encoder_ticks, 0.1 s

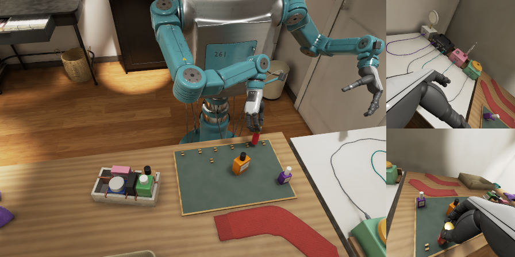R joints 82 -3 -101 112 -142 115 -19, 390 59 121, 26 29 -92, 73 -68 -1, 17, tips 15 30 125, 22 60 126, 4 63 126. L joints -17 39 46 125 77 -71 72, 403 401 208, 43 -81 -41, -68 -58 44, 96, tips 15 12 123, 21 -106 124, 4 -106 125. Torso joints 289. Base. Camera 983 -286 802, -67 11 -74, 16 99 0
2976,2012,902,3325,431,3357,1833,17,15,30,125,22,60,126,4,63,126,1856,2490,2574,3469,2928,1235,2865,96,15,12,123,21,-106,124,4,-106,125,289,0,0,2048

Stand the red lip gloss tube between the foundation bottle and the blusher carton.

3047,2045,896,3349,531,3365,1916,2,15,40,123,21,53,124,4,59,125,1856,2489,2573,3469,2927,1236,2865,96,15,12,123,21,-106,124,4,-106,125,289,0,0,2048
